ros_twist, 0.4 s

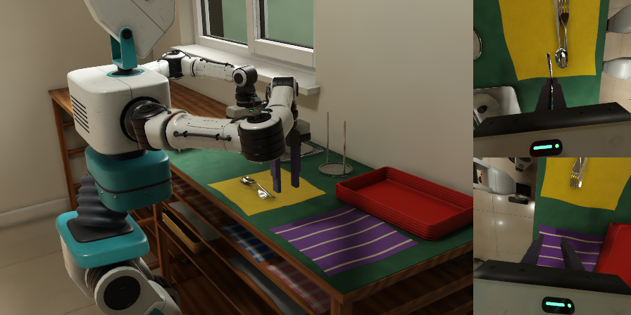R 375 -300 123, 0 0 -100, 100 1 0, 46. L 468 67 81, 0 0 -100, -100 -5 0, 5. Base. Camera -341 -1401 702, 43 83 -35, 88 -48 -5

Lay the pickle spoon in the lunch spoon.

right_twist: {linear: {x: 0.000, y: 0.000, z: 0.000}, angular: {x: 0.00, y: 0.00, z: 0.00}}
right_gripper: {position: 0.046}
left_twist: {linear: {x: -0.066, y: -0.157, z: -0.023}, angular: {x: 0.00, y: 0.00, z: -0.08}}
left_gripper: {position: 0.004}
cmd_vel: {linear: {x: 0.000, y: 0.000}, angular: {z: 0.000}}
